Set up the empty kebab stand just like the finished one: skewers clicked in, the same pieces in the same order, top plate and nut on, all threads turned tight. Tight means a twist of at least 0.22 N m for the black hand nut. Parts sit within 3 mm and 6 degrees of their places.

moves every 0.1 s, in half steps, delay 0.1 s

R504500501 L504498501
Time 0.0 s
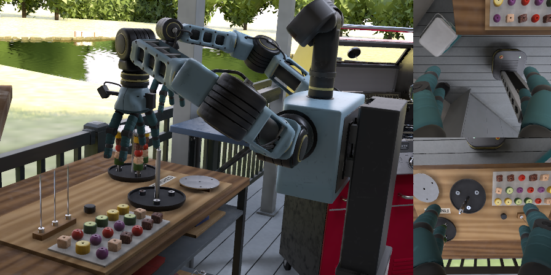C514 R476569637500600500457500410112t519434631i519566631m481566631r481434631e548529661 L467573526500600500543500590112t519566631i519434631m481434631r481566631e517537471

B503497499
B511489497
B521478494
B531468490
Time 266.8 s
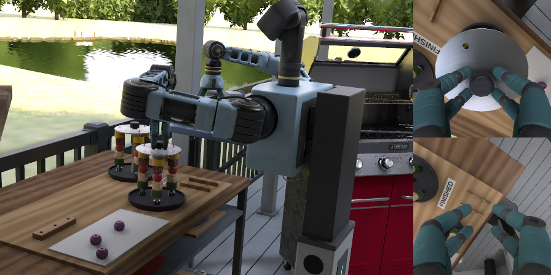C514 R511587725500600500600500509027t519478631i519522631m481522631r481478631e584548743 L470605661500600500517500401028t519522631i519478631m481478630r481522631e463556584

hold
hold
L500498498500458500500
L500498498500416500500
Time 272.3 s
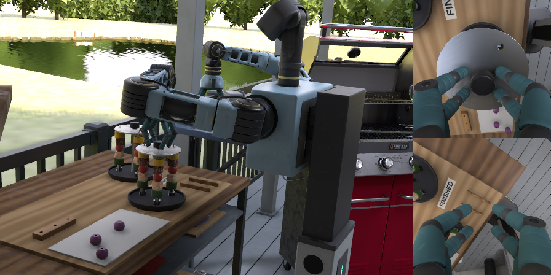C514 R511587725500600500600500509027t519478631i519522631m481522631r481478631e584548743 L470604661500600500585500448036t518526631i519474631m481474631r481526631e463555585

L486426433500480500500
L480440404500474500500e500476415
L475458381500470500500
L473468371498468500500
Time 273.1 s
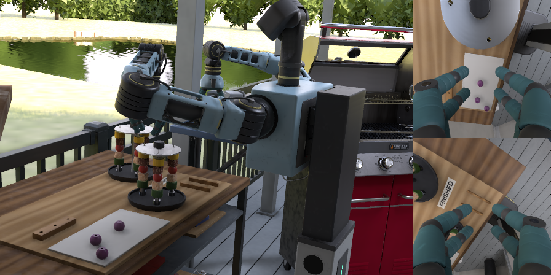C514 R511587725500600500600500509027t519478631i519522631m481522631r481478631e584548743 L463587632499600501596501473036t518526631i519474631m481474631r481526631e465550557

L473474371498468498500
L474474373498470498500
L476476387498474500500
L483482409498478500500
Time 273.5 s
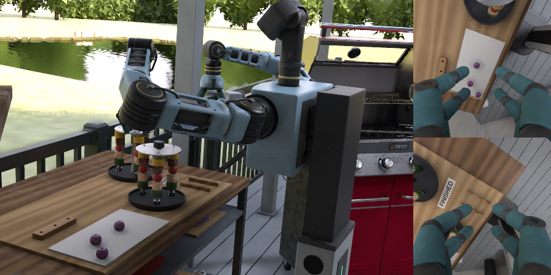C514 R511587725500600500600500509027t519478631i519522631m481522631r481478631e584548743 L458582611500600501600500490036t518526631i519474631m481474631r481526631e472553540

L489486438
L495492465498492500500
hold
hold
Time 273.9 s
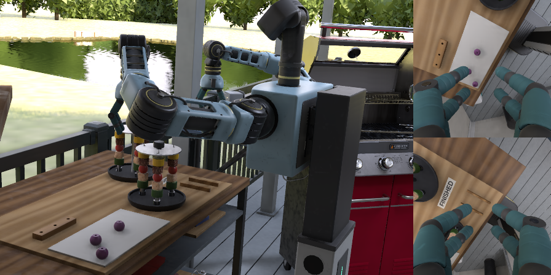C514 R511587725500600500600500509027t519478631i519522631m481522631r481478631e584548743 L455580599500600501600500500036t518526631i519474631m481474631r481526631e477555532

hold
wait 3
L504500501
L504500503
hold
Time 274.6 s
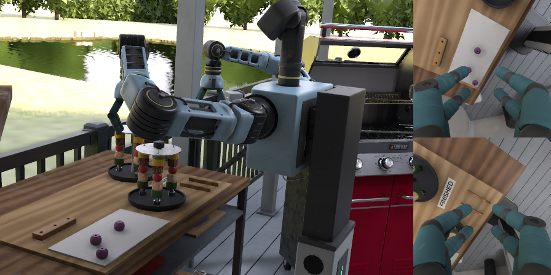C514 R511587725500600500600500509027t519478631i519522631m481522631r481478631e584548743 L455580599500600500600500501036t518526631i519474631m481474631r481526631e477555532

hold
hold
hold
hold
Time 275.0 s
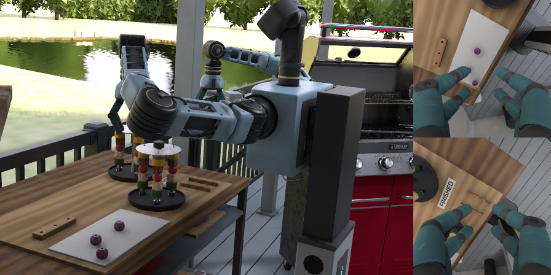C514 R511587725500600500600500509027t519478631i519522631m481522631r481478631e584548743 L455580599500600500600500501036t518526631i519474631m481474631r481526631e477555532

hold
hold
hold
hold
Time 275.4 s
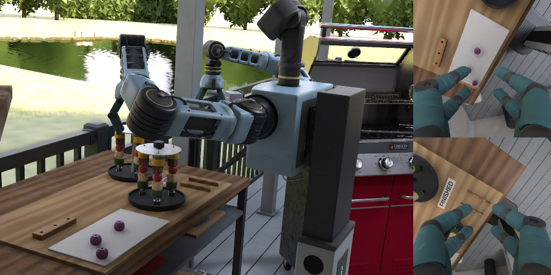C514 R511587725500600500600500509027t519478631i519522631m481522631r481478631e584548743 L455580599500600500600500501036t518526631i519474631m481474631r481526631e477555532

done
